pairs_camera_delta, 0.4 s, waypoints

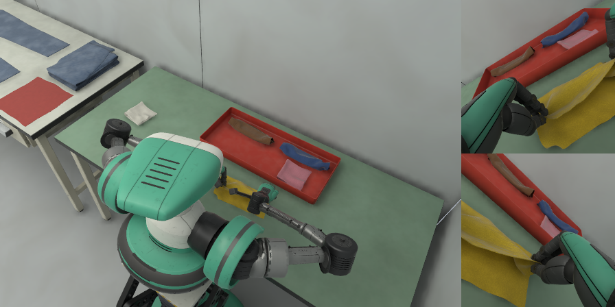R 135 191 1445, 6 53 85, 44 -78 45, 0, tips 16 47 124, 25 53 127, 6 46 125, -10 43 56, -22 42 51. L -34 126 1500, 21 61 76, -55 72 -42, 0, tips 14 -39 124, 24 -47 125, 6 -45 124, -10 -43 56, -22 -42 51. Base. Camera 1274, 3 -65 -76

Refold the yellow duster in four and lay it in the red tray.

R: position x=-6 y=+28 z=+15 rotation rx=+1.9 ry=+0.9 rz=-0.7 grip=+1 thumb thumb_x=+4 thumb_y=+35 thumb_z=-21 index index_x=-7 index_y=-23 index_z=-11 middle middle_x=-3 middle_y=-18 middle_z=-12 ring ring_x=+0 ring_y=+0 ring_z=+0 little little_x=+0 little_y=+0 little_z=+0 | L: position x=-6 y=+28 z=+14 rotation rx=+2.2 ry=+0.8 rz=-0.7 grip=+1 thumb thumb_x=+7 thumb_y=-39 thumb_z=-22 index index_x=-7 index_y=+18 index_z=-9 middle middle_x=-2 middle_y=+15 middle_z=-10 ring ring_x=+0 ring_y=+1 ring_z=+0 little little_x=+1 little_y=+1 little_z=+1 | base forward=+0 left=+0 turn_left=+0.0
